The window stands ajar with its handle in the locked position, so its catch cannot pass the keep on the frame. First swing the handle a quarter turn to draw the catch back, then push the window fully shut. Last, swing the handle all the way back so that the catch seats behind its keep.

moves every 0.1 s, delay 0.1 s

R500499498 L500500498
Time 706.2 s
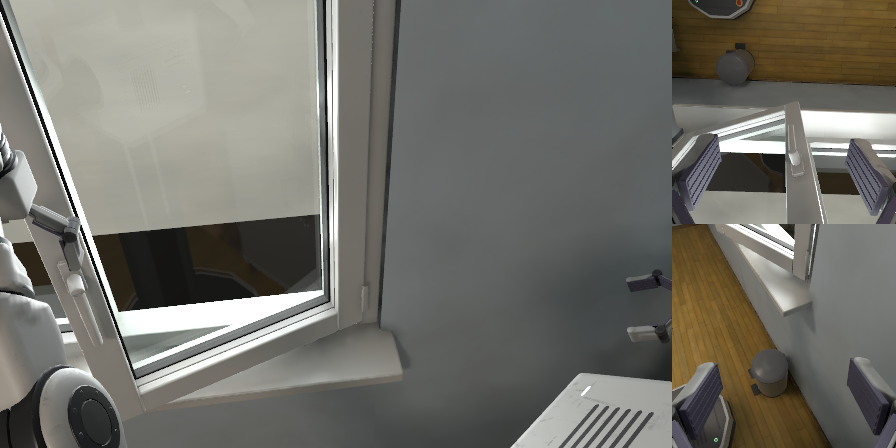C541 R619695421419552527529497596096e690640337 L418618366500600500401500485096e449601304

L501503502501500500500
L502508509502501499495
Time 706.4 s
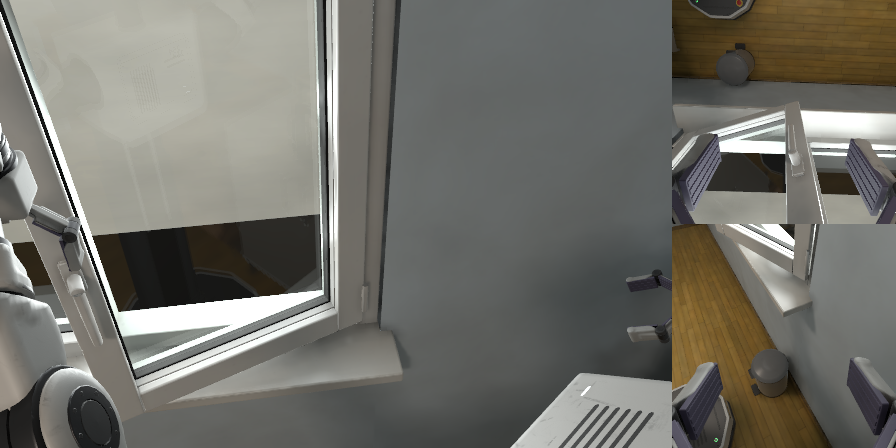C541 R619695421419552527529497596096e690640337 L418618366500600500401500485096e449601304

L506517522505502497500
L511528535508502496496
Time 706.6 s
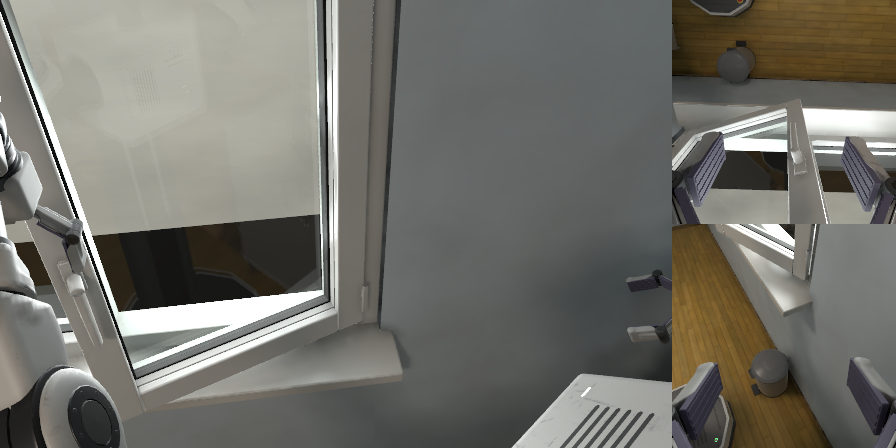C541 R619695421419552527529497596096e689640337 L419621370502600503401502486091e449602305

L516536544511502495500
L519540548513501494496
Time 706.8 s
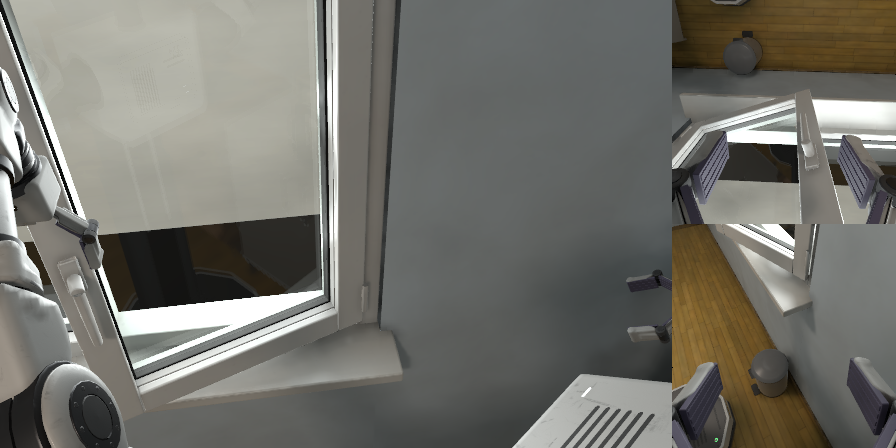C541 R619695421419552527529497596096e689640337 L422628379505599509401506488086e449602306

L521542547515500493500
L522544545517500493495
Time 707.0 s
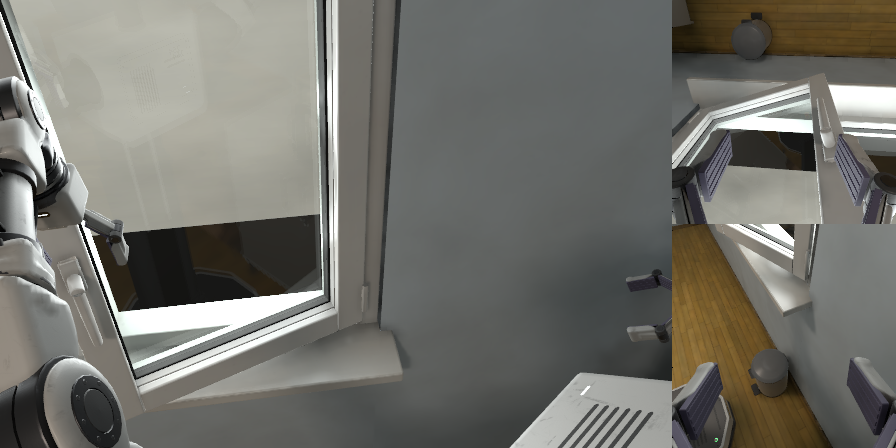C541 R619695421419552527529497596096e689640337 L425634386508599515401510488082e448602306

L523545543519500494500
L523545541521500494495
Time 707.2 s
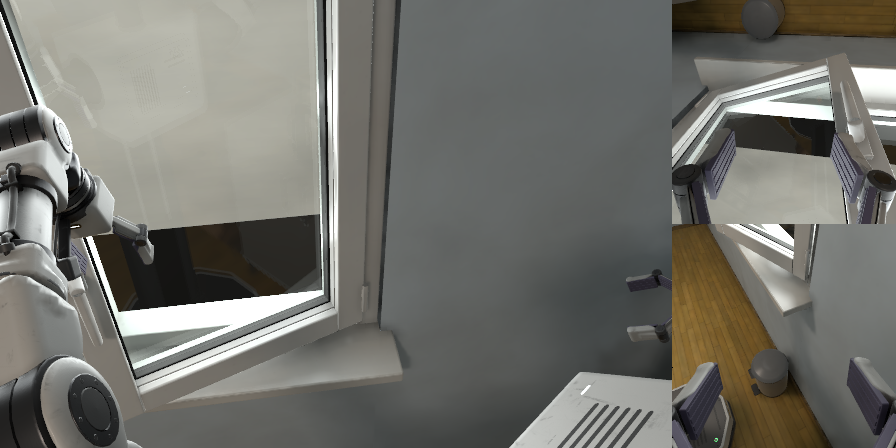C541 R619695421419552527529497596096e689640337 L429643395512596526402515490077e448603307

L524547540524500494500
L524548537527500494494
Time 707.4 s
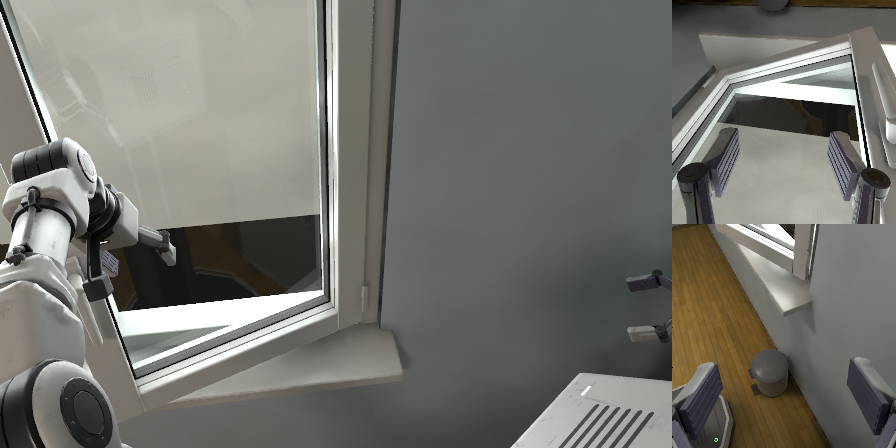C541 R619695421419552527529497596096e690640337 L435655406516589542402521493071e445604306

L523547532529499494500
L520544524531497495496
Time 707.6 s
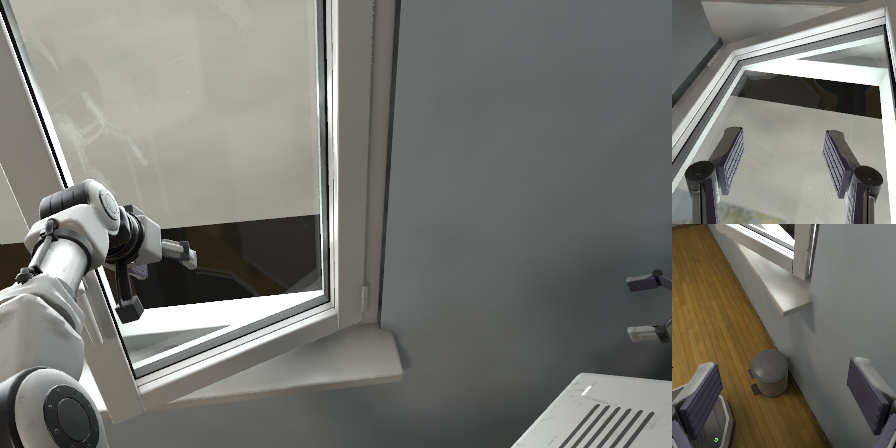C541 R619695421419552527529497596096e690640337 L439662412518582554403524496065e444604305

L513539514531494498500
L505534503530490501497
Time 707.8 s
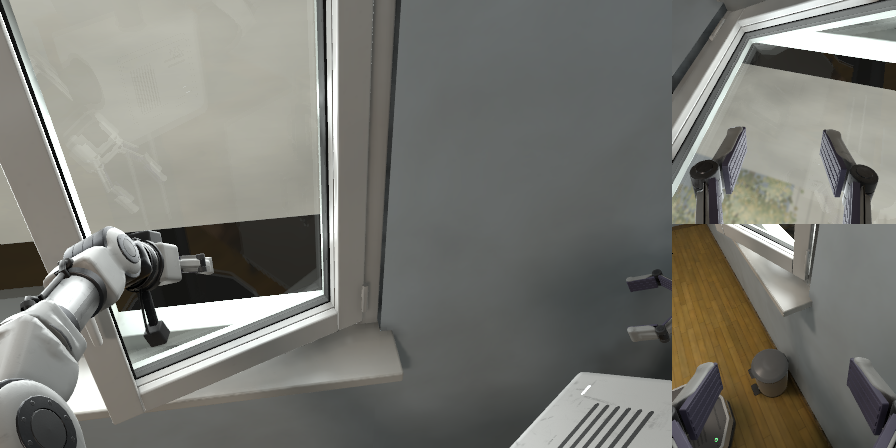C541 R619695421419552527529497596096e690640337 L443671417519569570404528499061e440607304

L497528492527486505500
L489525482524482508500
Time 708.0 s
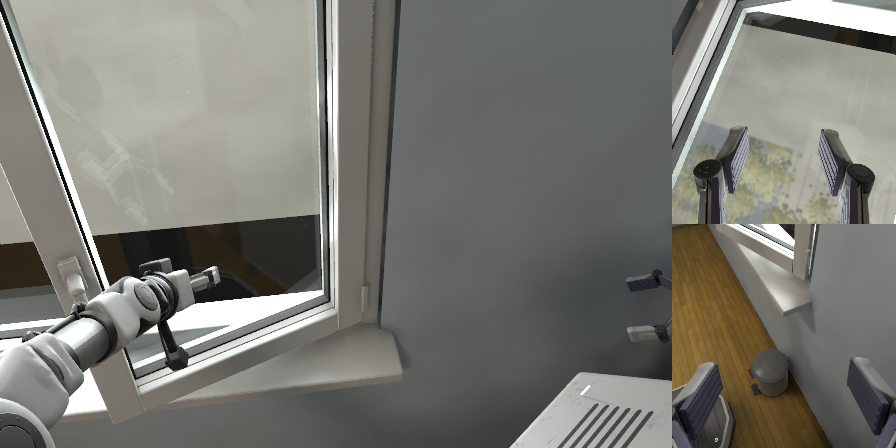C541 R619695421419552527529497596096e690640337 L444677417512554583404526497057e434610302

L479523473520478512500
L471520467517476514500
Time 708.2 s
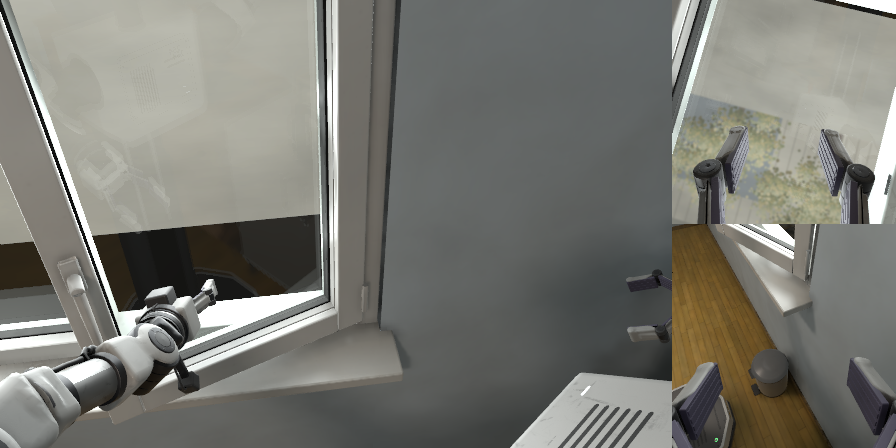C541 R619695421419552527529497596096e690640337 L441683414498541591403521488057e428615301

L464517464515474516500
L458515463514473517500
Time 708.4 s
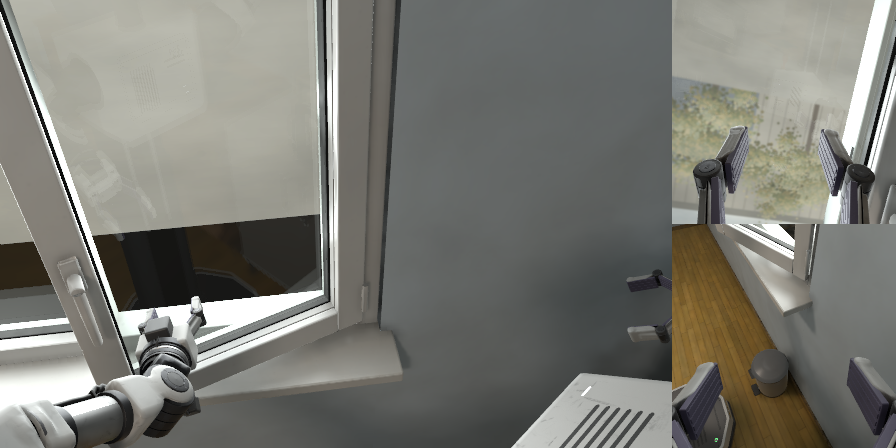C541 R619695421419552527529497596096e690640337 L435686407479530593404514475057e422620300

L456513465513473516500
L457512468512476514500
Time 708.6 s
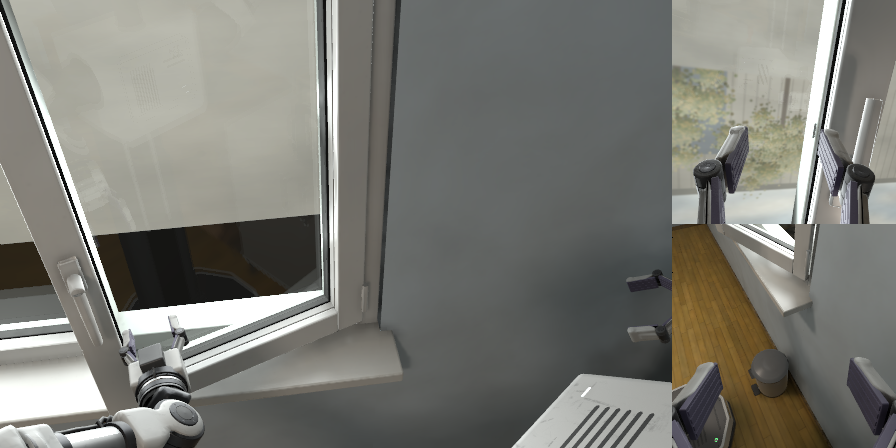C541 R619695421419552527529497596096e689640337 L427689400460518590409506459057e416628301

L465509475510480511500
L475506481507486508500
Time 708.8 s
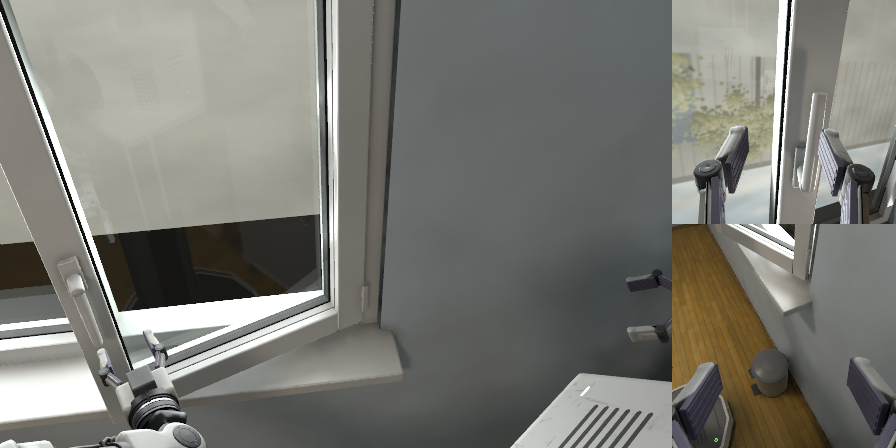C541 R619695421419552527529497596096e689640337 L419692394446507584416502445057e411635303

L487502489504492505500
hold
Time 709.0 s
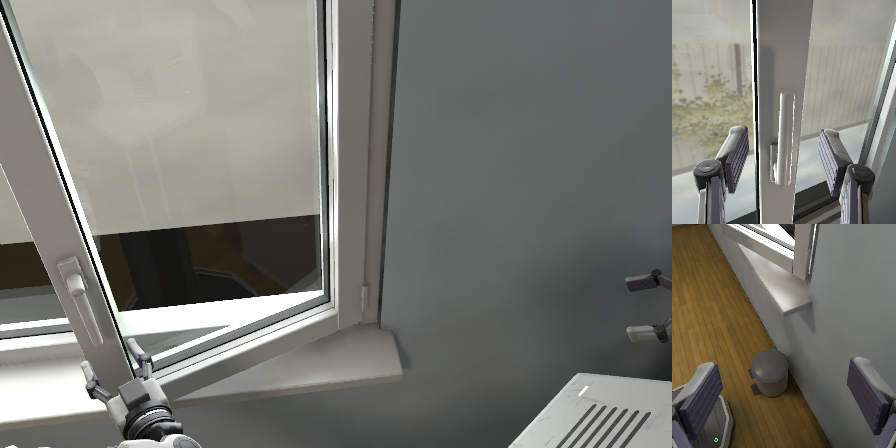C541 R619695421419552527529497596096e689640337 L415693391439501579421500439057e409639305

hold
hold
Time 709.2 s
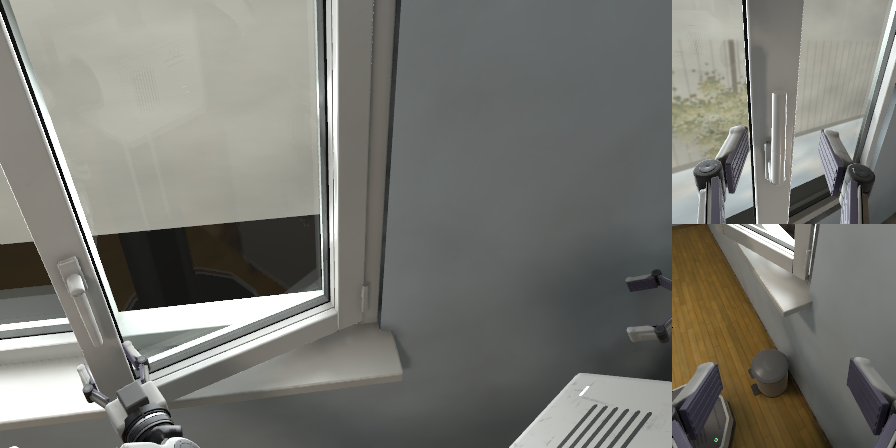C541 R619695421419552527529497596096e690640337 L414693391438500578422500438057e409640306

hold
hold
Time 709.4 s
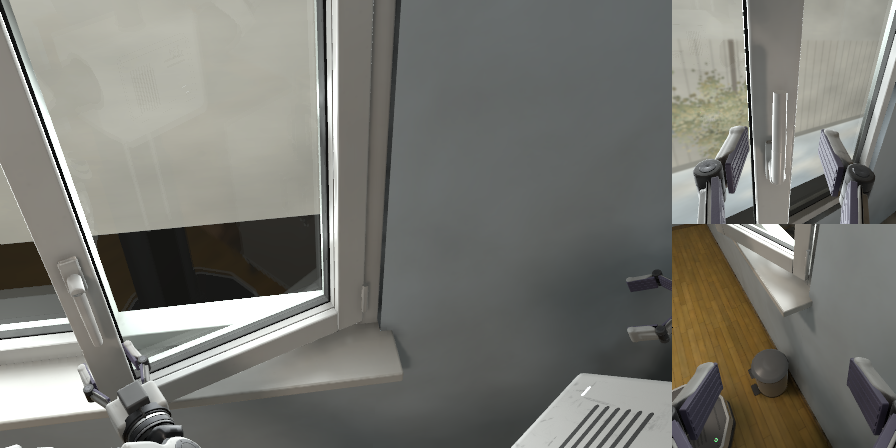C541 R619695421419552527529497596096e690640337 L414693391438500578422500438057e409639306

hold
L499499498
L499499497
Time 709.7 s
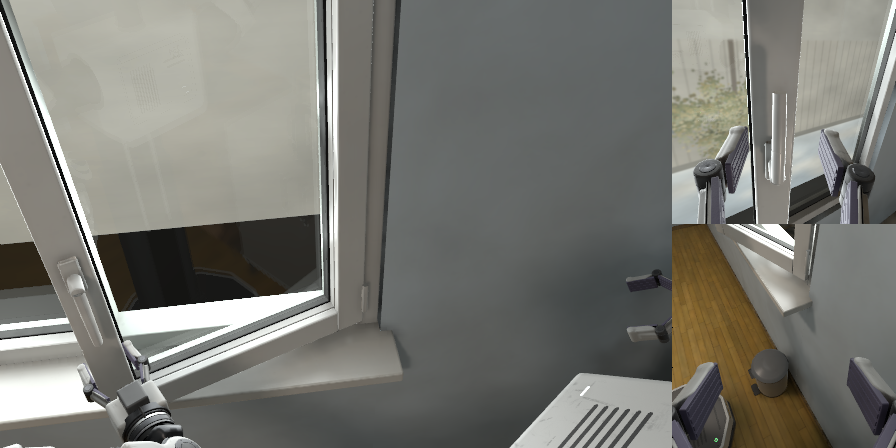C541 R619695421419552527529497596096e689640337 L414693391437500578422500437057e410639306

hold
hold
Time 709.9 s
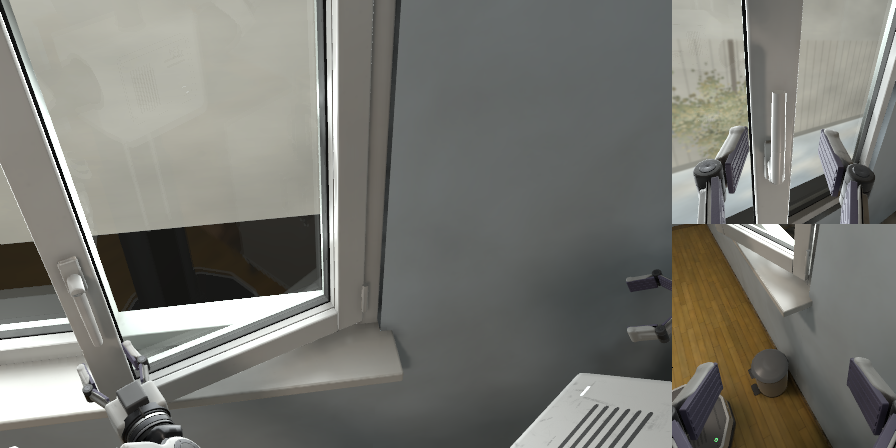C541 R619695421419552527529497596096e689640337 L414693391437500578422500437057e409640306

hold
L496499505
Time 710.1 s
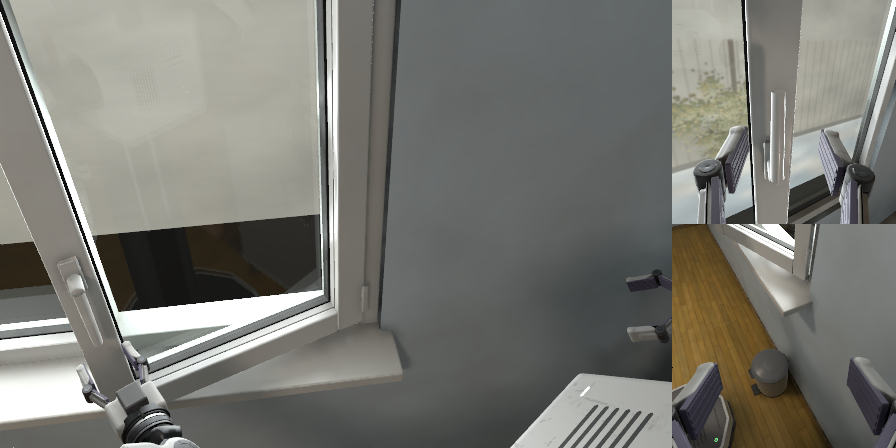C541 R619695421419552527529497596096e689640337 L414693391437500578422500437057e409640305

L493500512
L487501520
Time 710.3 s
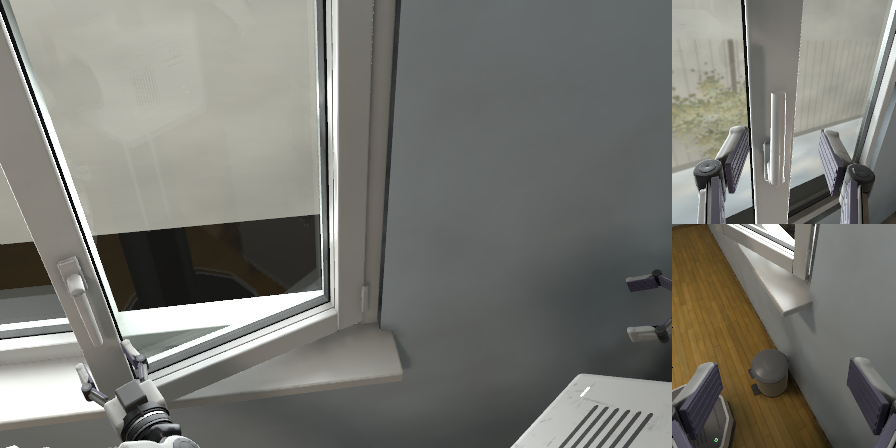C541 R619695421419552527529497596096e689640337 L413693392437500578422500437057e409640306

L483501525
L481501525500501499500
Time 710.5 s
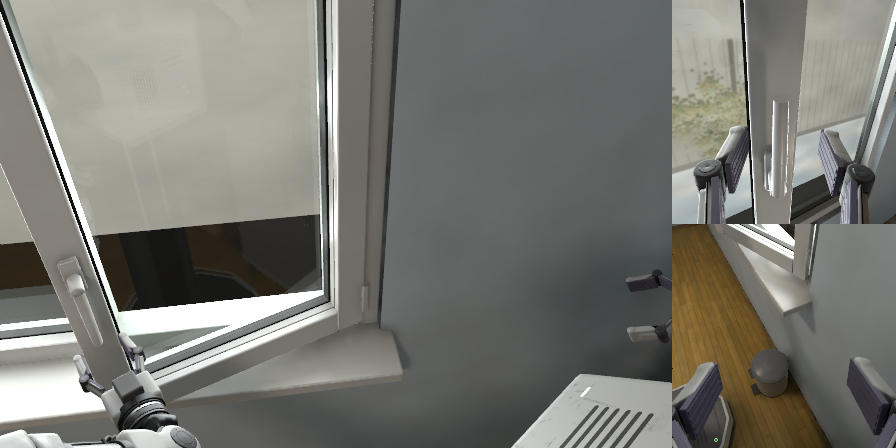C541 R619695421419552527529497596096e689640337 L410694397437499578422500437057e411638309

L482500521500501499486
L487500513
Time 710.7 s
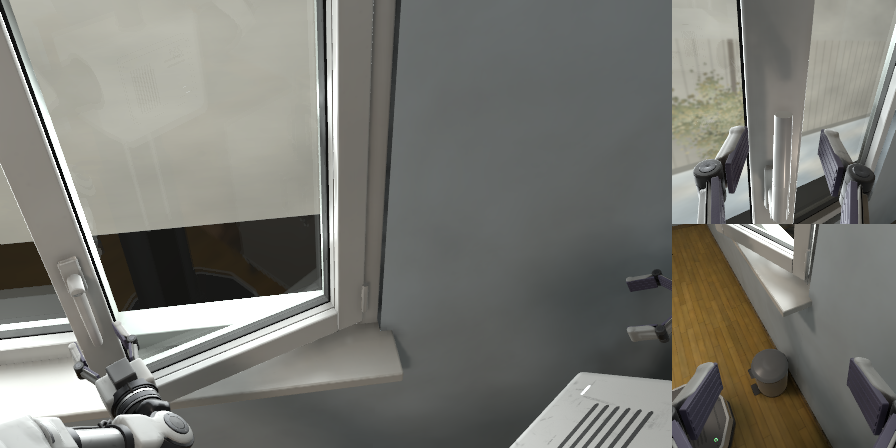C541 R619695421419552527529497596096e690640337 L406694403438500578422500438056e414636313

L492500507
L497500502
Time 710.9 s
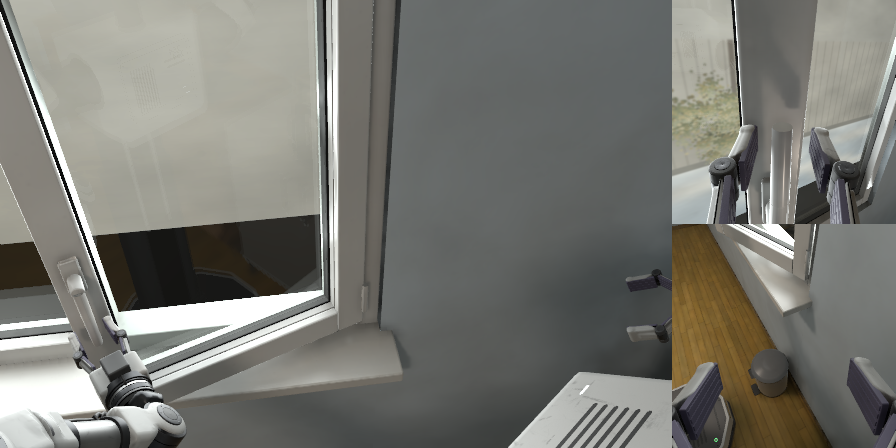C541 R619695421419552527529497596096e690640337 L404694405438500578422500438044e414636314

L499499500
hold
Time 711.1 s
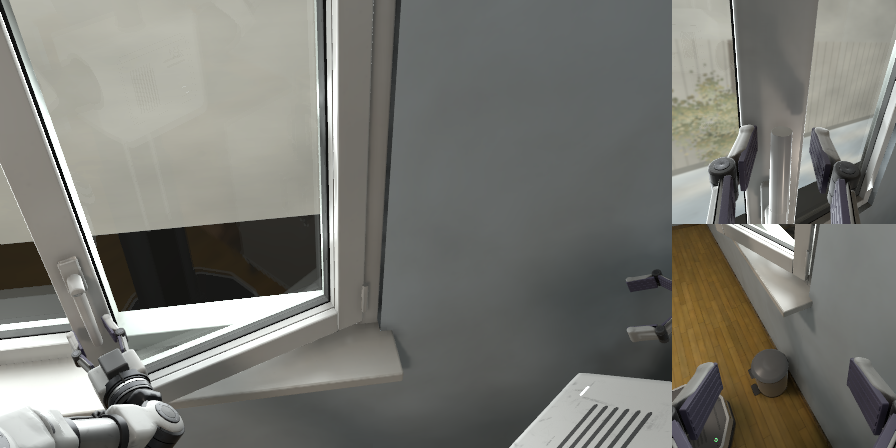C541 R619695421419552527529497596096e690640337 L404694405438500579421500438043e414636315

L500499499500500500460
L500499499500500500460
L499499499500500500460
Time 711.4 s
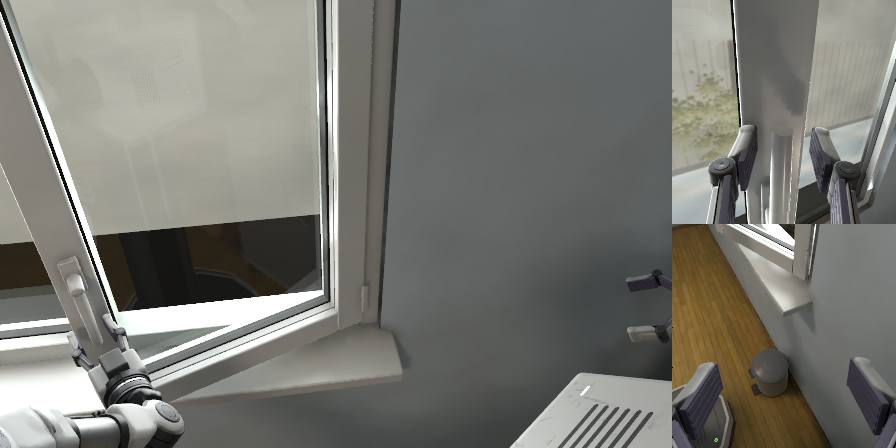C541 R619695421419552527529497596096e690640337 L404694406438500579421500438042e414636315

L499500499500500500474
hold
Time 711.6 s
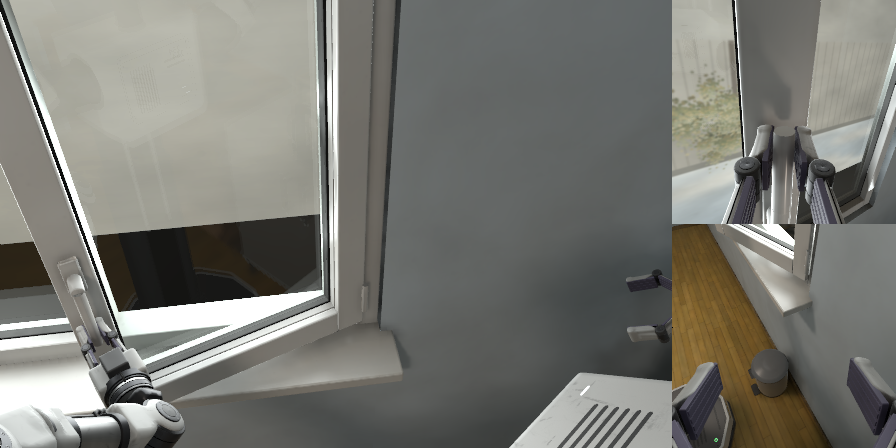C541 R619695421419552527529497596096e690640337 L404694406438500579421500438015e415635315

hold
hold
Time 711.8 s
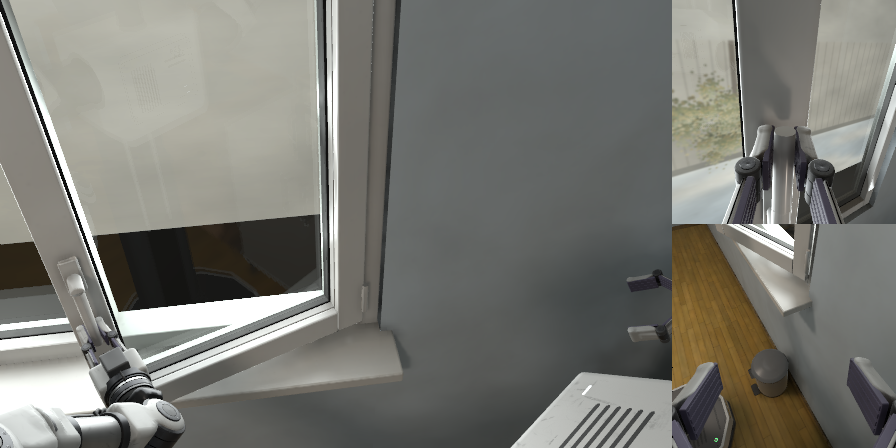C541 R620695421419552527529497596096e690640337 L404694406438500579421500438015e415636315

hold
L504499500503500495500
L509499503506500489500
L515498506509500483500
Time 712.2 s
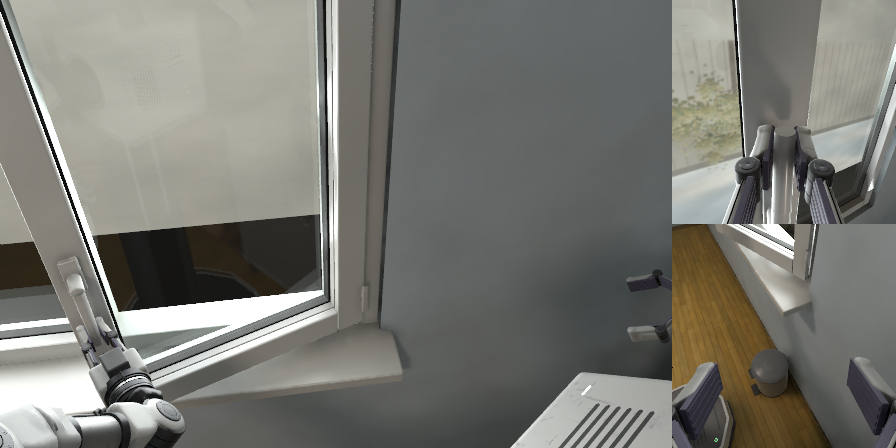C541 R619695421419552527529497596096e690640337 L404694406438500578422501438015e415635316

L521496509511500479500
L526494512512501478500
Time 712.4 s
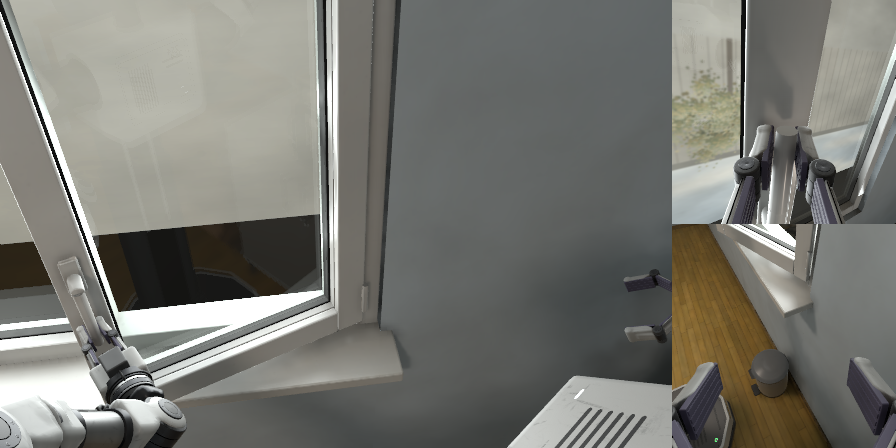C541 R618694420419552527529497596096e689640337 L405694406438502578422510438017e418632319

L527492513511501478500
L526489512512501479500
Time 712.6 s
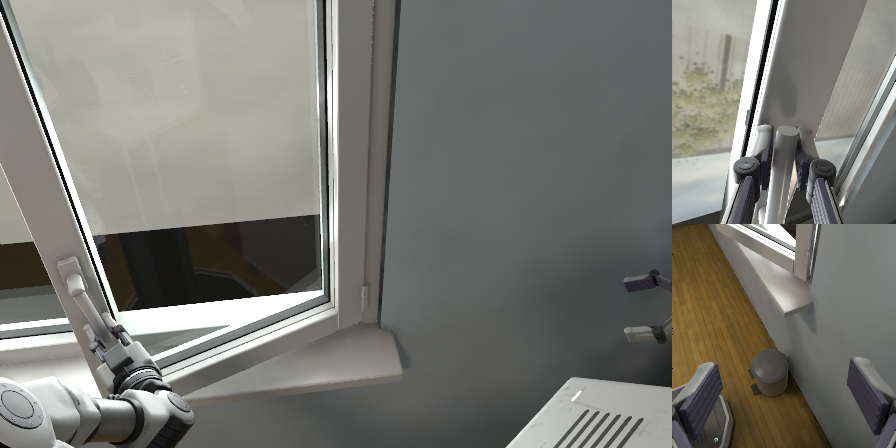C541 R618695420419552527529497596096e690640337 L408694408438505578425525439017e424628323

L524487511512501479500
L522485510513501479500
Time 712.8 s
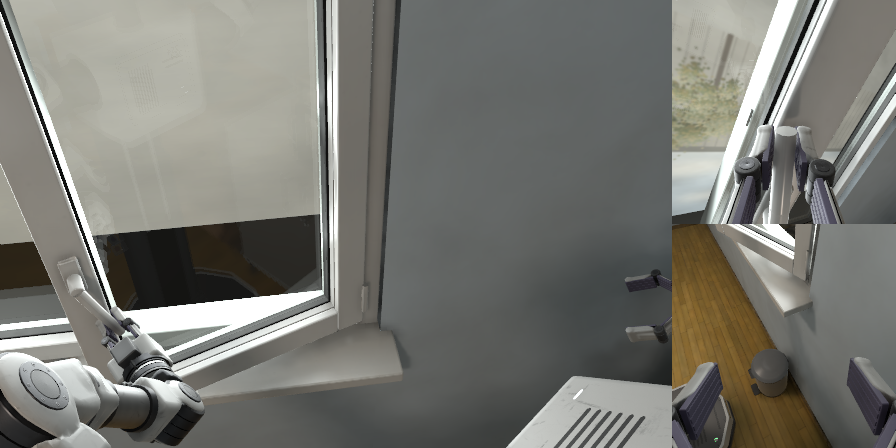C541 R619695421419552527529497596096e690640337 L412692410439508579429538441016e429624325

L520484508513501480500
L519482507513500480500
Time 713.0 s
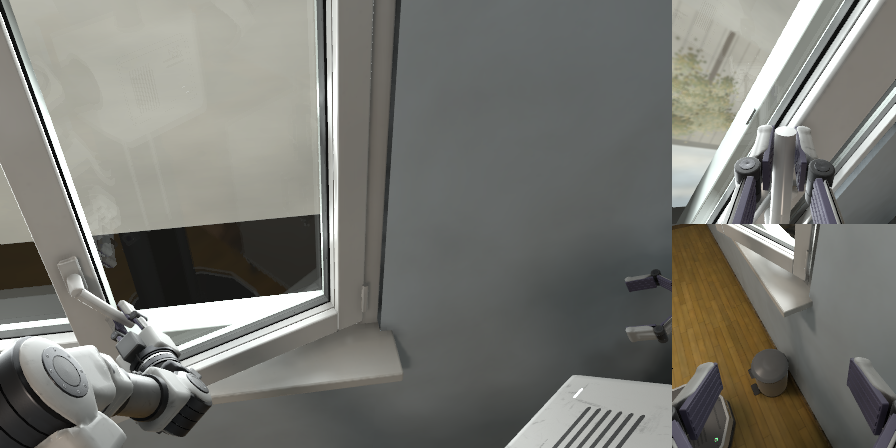C541 R619695421419552527529497595096e690640337 L415691412440511579435552444015e434620326

L518481506513500480500
L517479506513500480500
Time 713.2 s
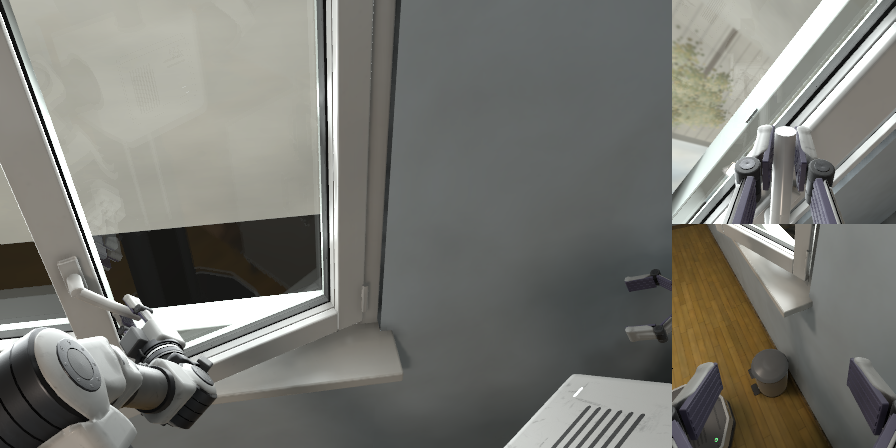C541 R618695421419552527529497596096e690640337 L418689414441513580443563448015e437617326

L516478505513501480500
L514477504513501480500
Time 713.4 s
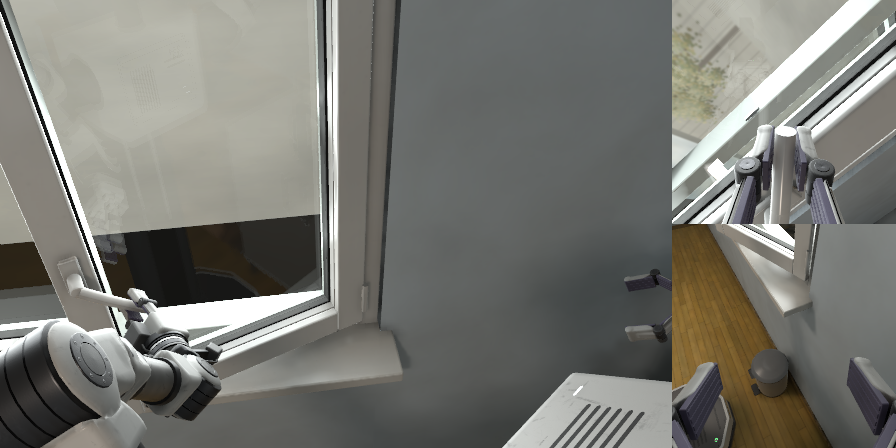C541 R618695421419552527529497596096e690640337 L420686415443515581452573452015e440615326

L513475504513500480500
L511474503513500480500
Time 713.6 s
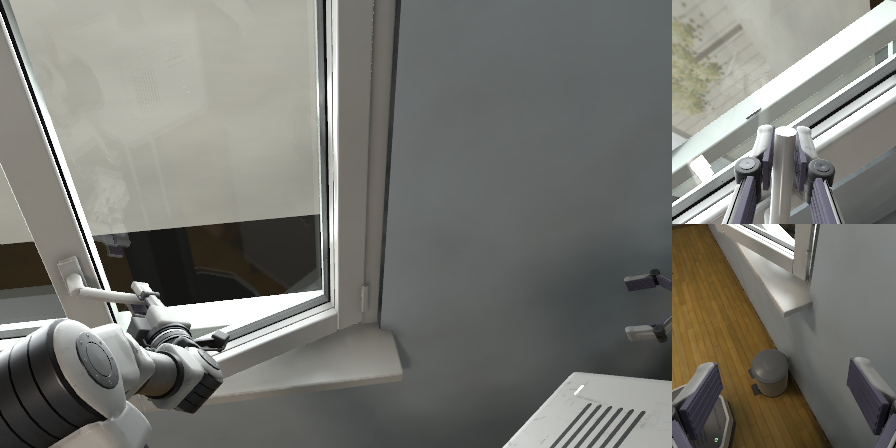C541 R619695421419552527529497596096e690640337 L422684416445516582461582458015e442612324

L510473502513500480500
L508473501513500480500
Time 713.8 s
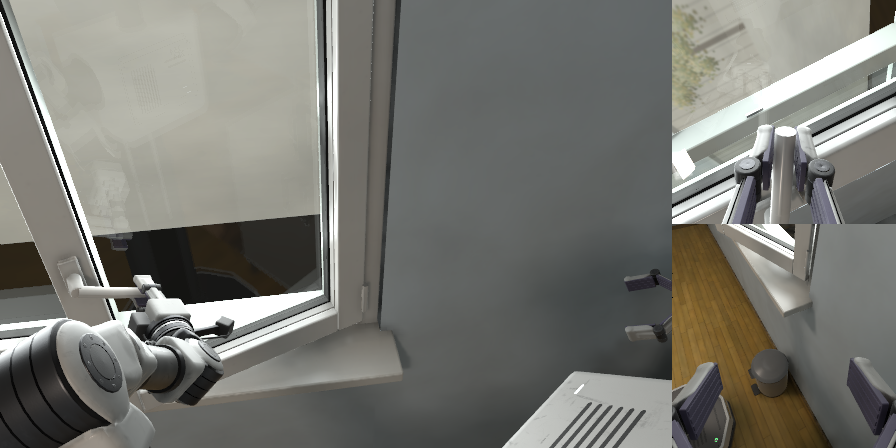C541 R619695421419552527529497596096e690640336 L424680417447518583473589464015e444610321

L506468500513500480500
L501469504512501482500
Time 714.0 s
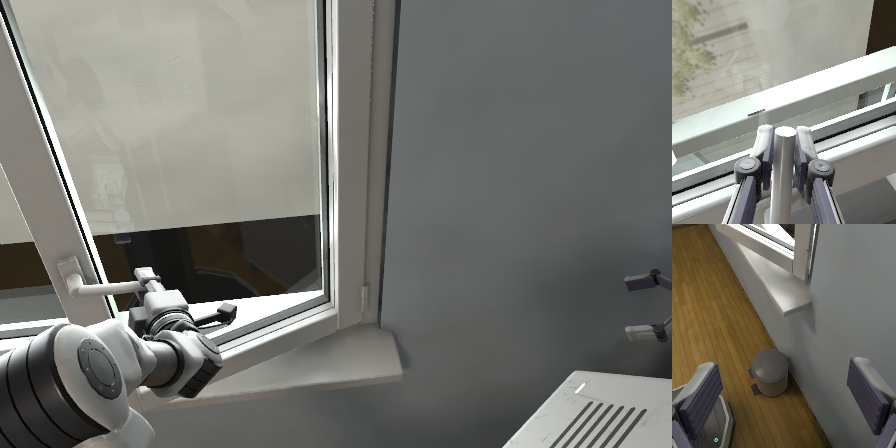C541 R619695421419552527529497596096e690640336 L425677418449519584484594470015e444608319

L495473510510504485500
R502499496 L488479521507507491500
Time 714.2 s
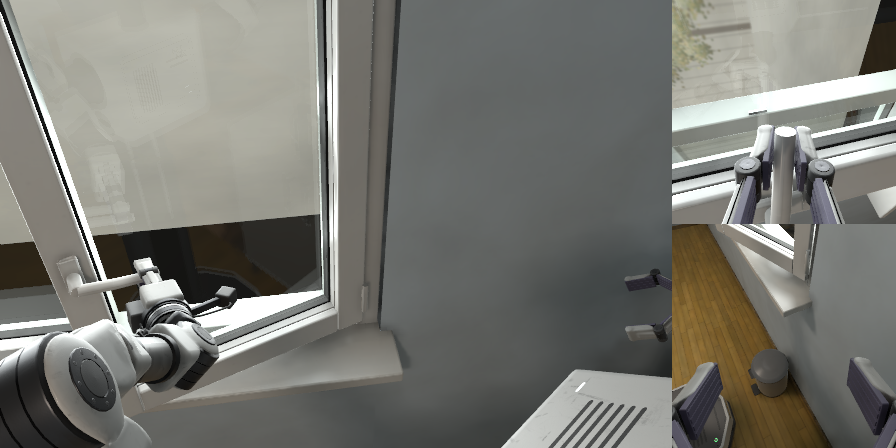C541 R619695421419552527529497596096e690640336 L425673419453519586499597477015e444607315

L483483530506509494500
L481486536504511498500
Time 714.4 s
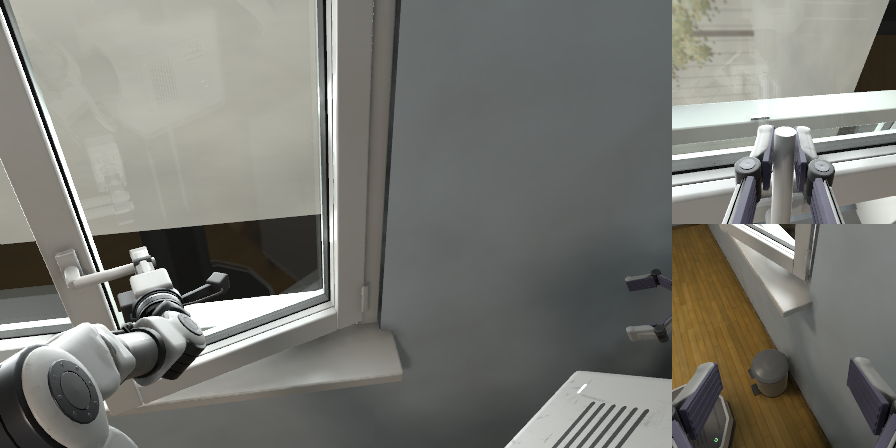C541 R619695421419552527529497596096e690640336 L423670423458519589506598481015e440609313

L482490538503511500500
L485492536502510501500
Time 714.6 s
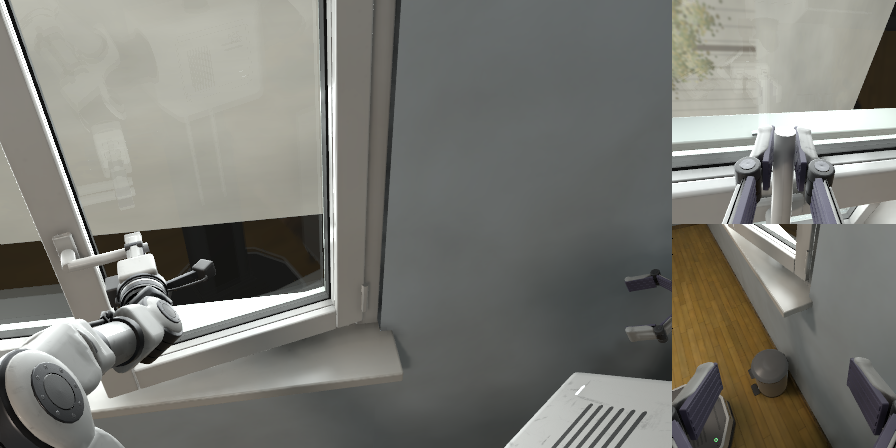C541 R618695421419552527529497596096e690640336 L418669433469519593507598482015e435615318

L488494532502508501500
L491494526501507501500
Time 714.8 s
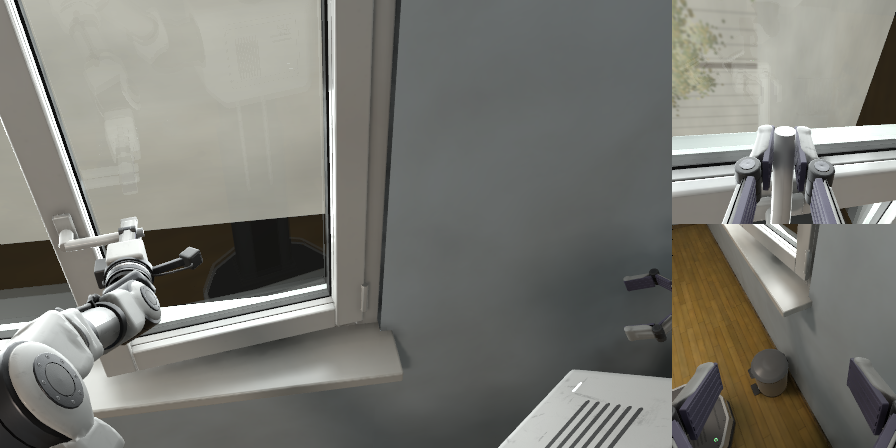C541 R618695421419552527529497596096e690640336 L415669440475518595505598482015e435616321

L494494521501505501500
L496494515501503501500
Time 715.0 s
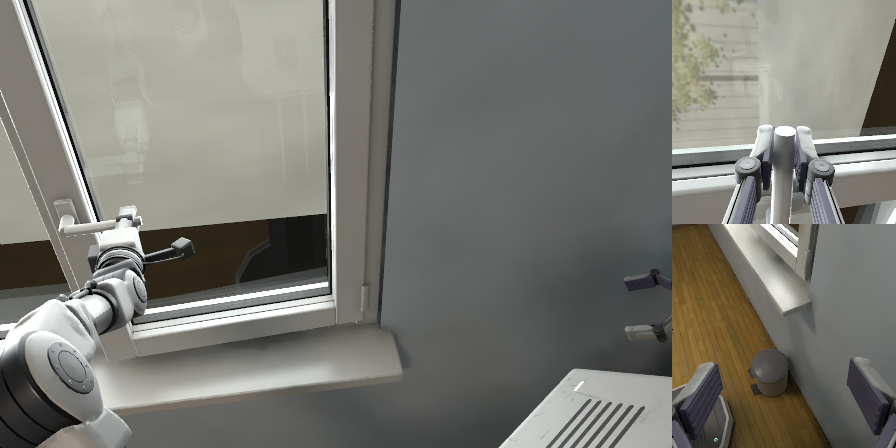C541 R619695421419552527529497596096e690640336 L413669448482518597504598482015e434620327

L497494510501502500500
hold
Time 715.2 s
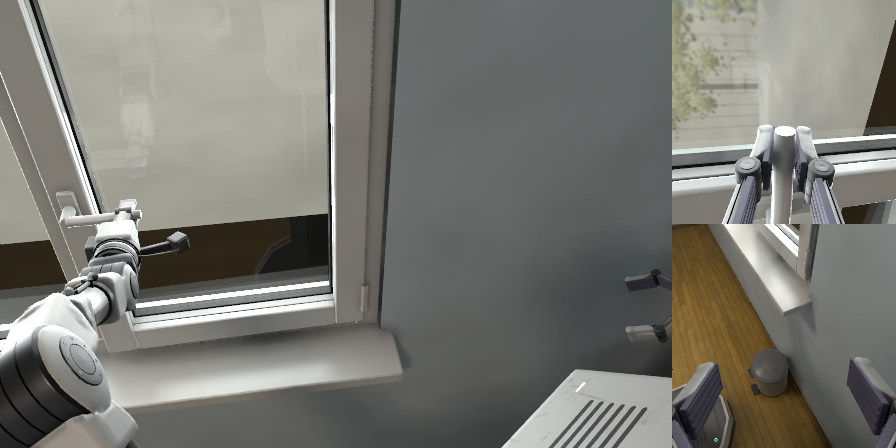C541 R619695421419552527529497596096e690640336 L412669450485518597503598482015e435621329

hold
hold
